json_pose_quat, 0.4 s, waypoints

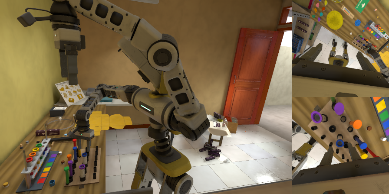R 322 -298 125, 0 -1 -100, 69 -72 1, 46. L 440 78 611, 0 0 -100, 0 -100 0, 110. Base. Camera 517 573 693, -55 -79 -27, -83 56 7
{"right": {"position": [0.322, -0.298, 0.125], "rotation": [0.005, 0.927, 0.374, -0.004], "gripper": 0.046}, "left": {"position": [0.440, 0.078, 0.611], "rotation": [0.000, 1.000, 0.001, 0.001], "gripper": 0.110}, "base": [0.000, 0.000, 0.000]}

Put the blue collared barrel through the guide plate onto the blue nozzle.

{"right": {"position": [0.321, -0.298, 0.087], "rotation": [0.003, 0.927, 0.374, -0.004]}}
